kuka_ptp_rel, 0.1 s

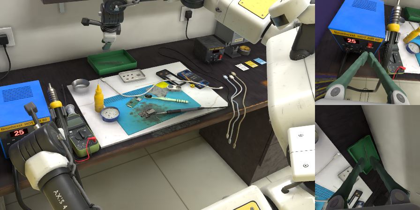R joints 143 19 -123 54 -78 -10 -84, 825 -452 915, 33 -52 -79, 35 -71 61, 16. L joints 99 30 -53 83 -55 -18 -110, 795 102 851, 51 -56 -65, -74 -67 0, 0. Torso joints 290. Camera 330 668 1517, 17 -78 -60, -96 -27 8

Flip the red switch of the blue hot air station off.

R: PTP_REL {A1 -0.04, A2 -0.02, A3 -0.02, A4 -0.10, A5 0.05, A6 0.03, A7 -0.07}
L: PTP_REL {A1 0.37, A2 -0.85, A3 -0.29, A4 -1.20, A5 0.26, A6 0.00, A7 -0.40}
